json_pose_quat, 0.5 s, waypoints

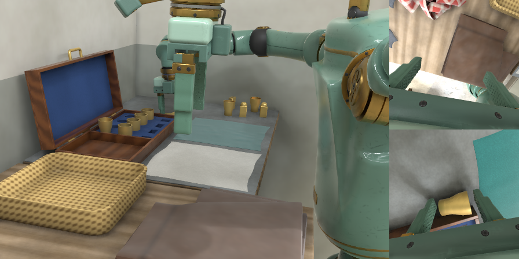R 565 -434 24, -9 2 -100, -98 17 9, 66. L 396 386 259, 0 0 -100, 0 -100 0, 110. Base. Camera 317 954 411, 12 -95 -29, -99 -14 5
{"right": {"position": [0.565, -0.434, 0.024], "rotation": [0.030, 0.644, -0.764, -0.036], "gripper": 0.066}, "left": {"position": [0.396, 0.386, 0.259], "rotation": [0.000, -1.000, 0.000, 0.000], "gripper": 0.110}, "base": [0.000, 0.000, 0.000]}

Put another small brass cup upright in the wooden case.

{"right": {"position": [0.565, -0.434, 0.016], "rotation": [0.029, 0.644, -0.764, -0.035]}}
